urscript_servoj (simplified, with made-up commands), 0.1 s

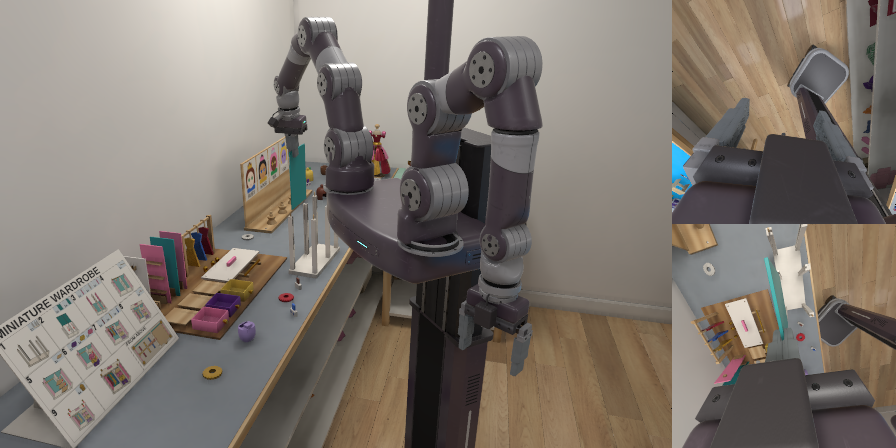R joints 87 17 20 94 -9 44 53, 58 -611 431, -10 -11 -99, -72 69 0, 3. L joints 95 0 49 129 1 3 -77, 43 375 289, 0 -1 -100, 33 -94 1, 94. Torso joints 922. Base. Camera 616 983 867, -38 -85 -38, -91 41 -1
right: servoj([1.5157, 0.3027, 0.3439, 1.6355, -0.1572, 0.7608, 0.9248])
right: rq_move(247)
left: servoj([1.6589, 0.0018, 0.8529, 2.2473, 0.0228, 0.0453, -1.3416])
left: rq_move(0)
set_torso([0.922])
set_base([0.000, 0.000, 0.0000])

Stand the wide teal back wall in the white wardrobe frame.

right: servoj([1.5121, 0.3179, 0.3378, 1.6171, -0.1568, 0.7688, 0.9269])
right: rq_move(254)
set_base([0.000, 0.000, 0.0002])
